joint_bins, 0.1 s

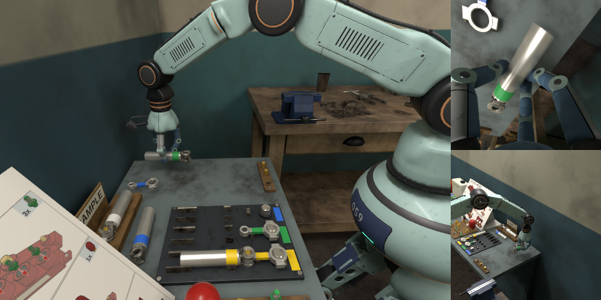R joints 23 53 61 3 58 69, 586 -252 60, 1 0 -100, -6 -100 0, 15, tips 0 -34 146, 4 4 146, -6 3 146. Torso joints 278. Base. Camera 422 414 432, -3 -88 -48, -100 4 -1

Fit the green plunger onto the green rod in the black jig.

125 119 142 128 123 131 47 128 128 128 128 128 128 128 128 128 128 128 128 128
